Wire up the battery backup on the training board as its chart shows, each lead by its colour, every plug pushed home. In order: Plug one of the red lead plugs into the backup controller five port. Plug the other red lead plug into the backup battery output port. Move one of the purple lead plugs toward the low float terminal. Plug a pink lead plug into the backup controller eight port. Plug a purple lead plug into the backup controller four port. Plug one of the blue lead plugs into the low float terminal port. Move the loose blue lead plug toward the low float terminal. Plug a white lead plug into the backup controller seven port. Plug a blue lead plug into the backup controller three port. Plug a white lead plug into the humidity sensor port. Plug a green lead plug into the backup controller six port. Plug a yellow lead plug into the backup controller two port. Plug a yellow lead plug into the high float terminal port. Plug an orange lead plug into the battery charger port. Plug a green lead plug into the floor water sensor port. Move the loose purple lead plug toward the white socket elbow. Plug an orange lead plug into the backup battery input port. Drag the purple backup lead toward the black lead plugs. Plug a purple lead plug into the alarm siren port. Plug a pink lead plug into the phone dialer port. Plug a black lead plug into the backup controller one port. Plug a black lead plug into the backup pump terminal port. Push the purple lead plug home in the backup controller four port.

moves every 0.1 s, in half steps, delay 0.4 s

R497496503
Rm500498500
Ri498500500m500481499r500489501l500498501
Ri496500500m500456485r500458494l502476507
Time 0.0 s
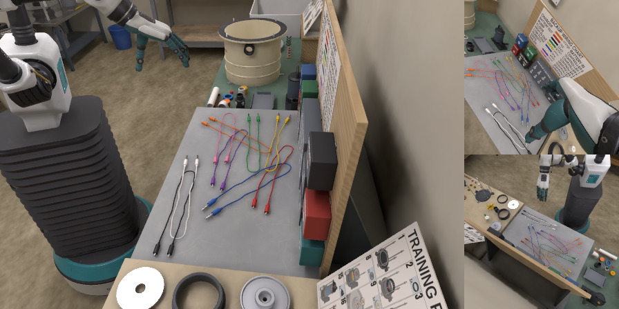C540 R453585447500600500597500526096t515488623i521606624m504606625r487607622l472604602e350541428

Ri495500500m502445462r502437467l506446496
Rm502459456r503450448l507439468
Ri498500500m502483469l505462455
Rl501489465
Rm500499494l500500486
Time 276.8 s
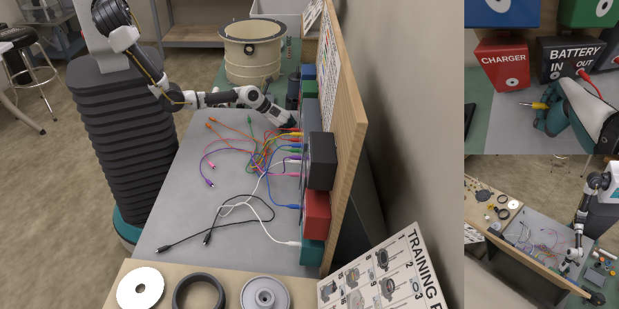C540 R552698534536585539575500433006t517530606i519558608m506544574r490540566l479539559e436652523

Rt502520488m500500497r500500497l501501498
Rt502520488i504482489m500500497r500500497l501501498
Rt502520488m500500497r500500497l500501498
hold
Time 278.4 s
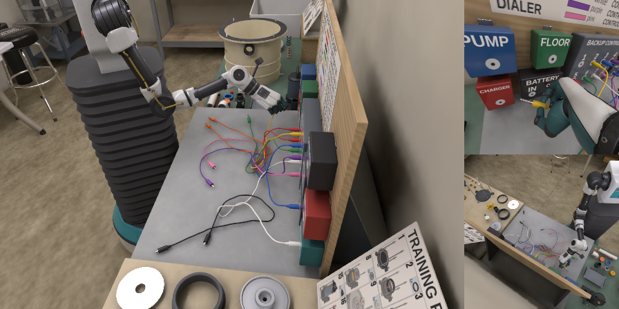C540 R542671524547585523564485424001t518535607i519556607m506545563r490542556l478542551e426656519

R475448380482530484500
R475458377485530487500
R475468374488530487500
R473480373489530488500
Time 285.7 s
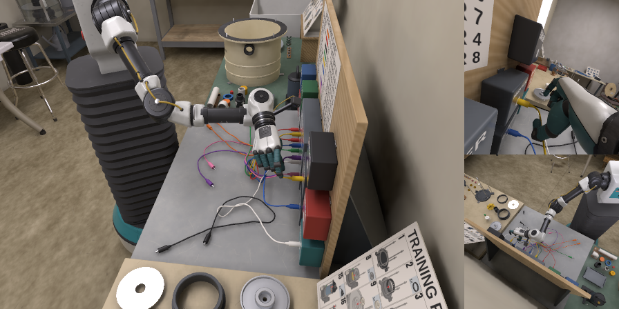C540 R528651410526585454483457411036t515512612i515582614m506544573r490541563l478540557e441628467

R486540616535458536500r500499501
R495538612535454533500l500499501
R500536612537450530500
R506532612537448527500
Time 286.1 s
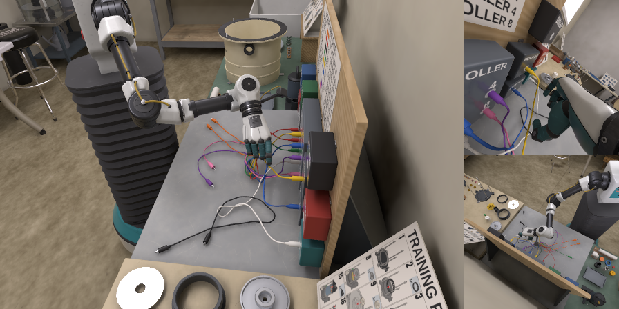C540 R520657432512596476511475404037t515511612i515582614m506543574r490541565l479540559e431625459

R508528609537448525500
R511522606534448522500
R514518600534448519500
R515514595534446516500
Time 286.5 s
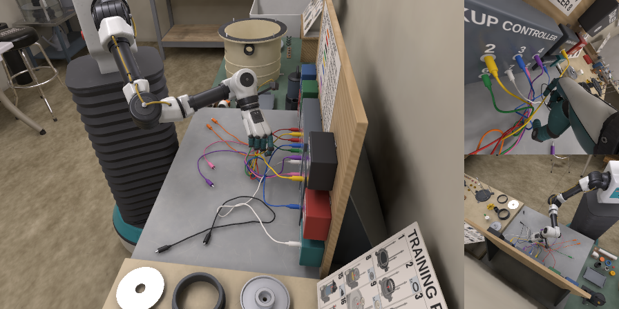C540 R518666456493600501545504411037t515511612i515582614m506543574r490540566l479539560e430628461

R514512587532448515500
R511510579531450514500i500498500
R505512579532450512500i501494501
R497514582532448509500i502489502
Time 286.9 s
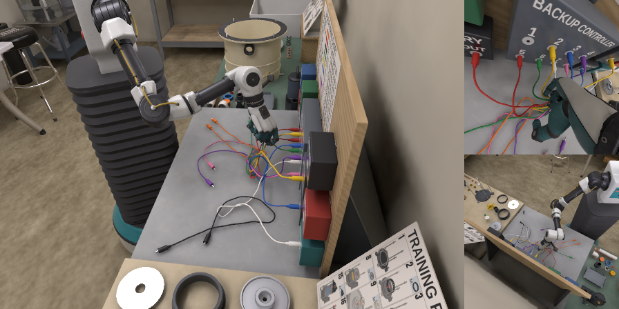C540 R519671477474595518571532437037t515511612i515583614m506543574r490540566l479539560e435633469

R492518588530442508500i502485503
R486522589530436505500i503483503
R492506549523444499500i500498500
R483504522525450493500i500503500
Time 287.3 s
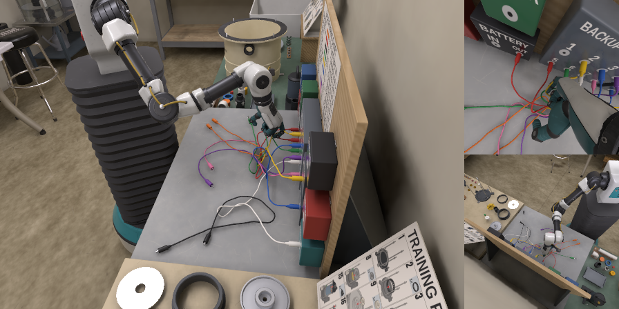C540 R522670487462589526583546468042t515511612i513593611m506543574r490540566l479539560e441634475

R472504507526452486500i499505500
R459504496528452480500
R450504490528454474500
R445506481528460471500
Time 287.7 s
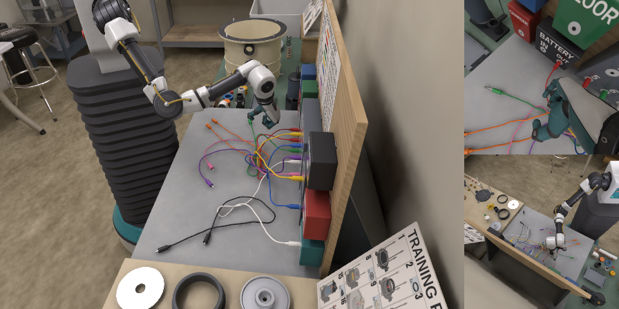C540 R520673504450583525587549511035t515511612i515578614m507543574r490540566l479539560e444636479

R442508473526466470500
R444508467524472473500
R450508466520478475500
R458506469516486479500
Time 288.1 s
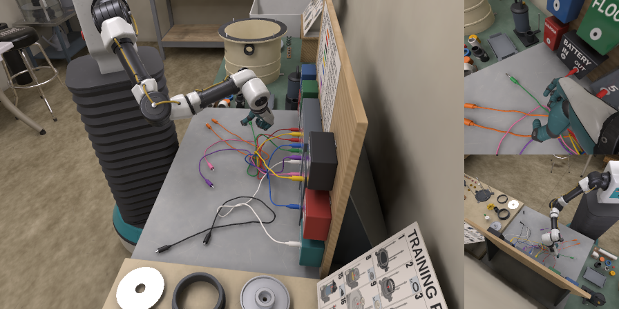C540 R512675502454585525583530548037t515511612i515582614m507543574r490540566l479539560e437630467

R469504475512492484500
R482502487
hold
R497498503500500500500
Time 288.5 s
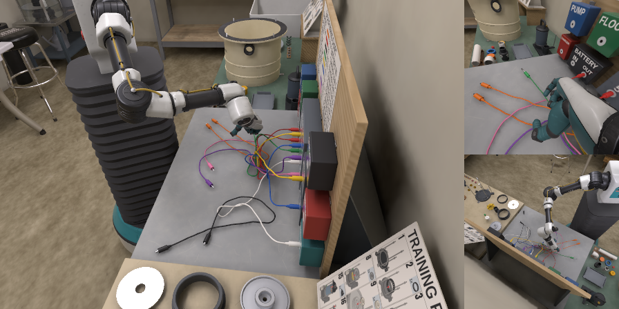C540 R502678496466588531575506566037t515511612i515582614m507543574r490540566l479539560e427613450

R499496502
hold
hold
B500501499
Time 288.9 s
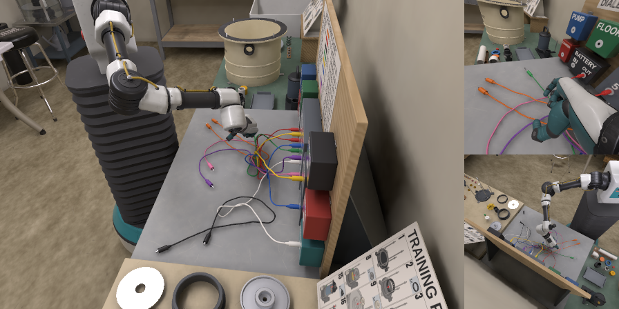C540 R499678494470589534574499568037t515511612i515582614m507543574r490540566l479539560e426602445

B503507495
B507519488
B513533478
B517544470
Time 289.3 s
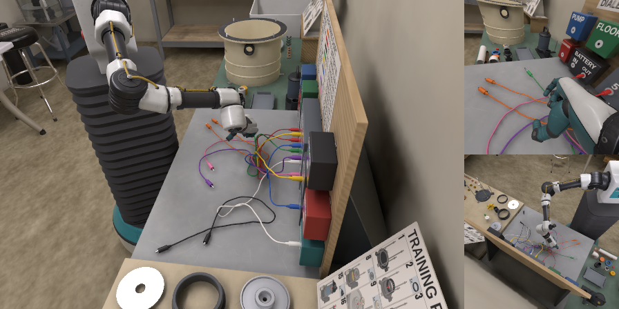C540 R499678494470589534574499568037t515511612i515582614m507543574r490540566l479539560e426602445

B521553464
B523558461
B525560459
B524558461
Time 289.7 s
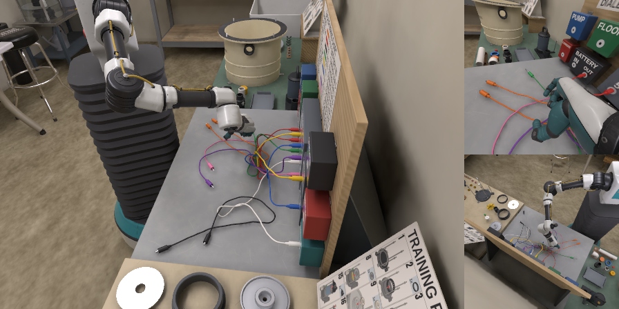C540 R496679497471589536577499564037t515511612i515582614m507543574r490540566l479539560e423602451

B521551465
B517542471
B512530479
B506516489
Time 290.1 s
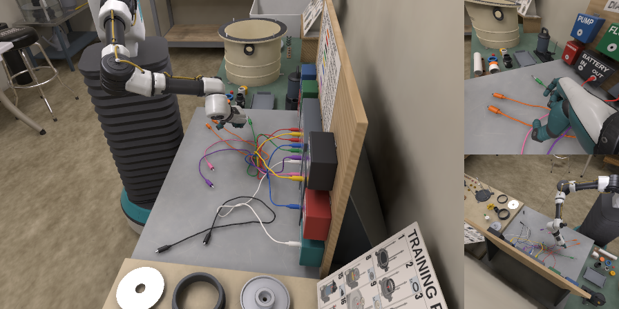C540 R490678512475589538583499555037t515511612i515582614m507543574r490540566l479539560e413602472

hold
hold
hold
hold
